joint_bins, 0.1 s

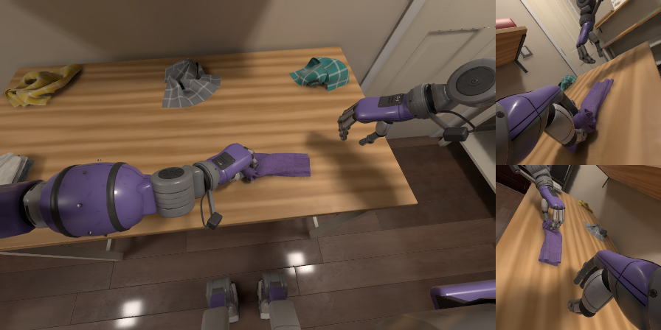R joints 123 83 -123 110 111 -36 -48, 412 -301 877, 0 0 -100, 54 84 0, 29, tips 15 25 124, 21 69 125, 4 69 125, -12 70 121. L joints 72 44 -95 125 -7 -41 64, 376 -27 820, 24 -27 -93, -61 71 -36, 9, tips 15 -33 124, 21 -57 126, 4 -57 125, -12 -52 122. Torso joints 438. Base. Head -6 63. Camera 146 -6 1301, 45 -4 -89, -10 -100 0

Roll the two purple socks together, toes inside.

128 128 128 128 128 128 128 78 128 128 128 128 128 128 128 128 128 128 128 128 133 127 126 128 135 127 125 16 128 128 128 128 128 128 128 128 128 128 128 128 128 128 128 128 128 128
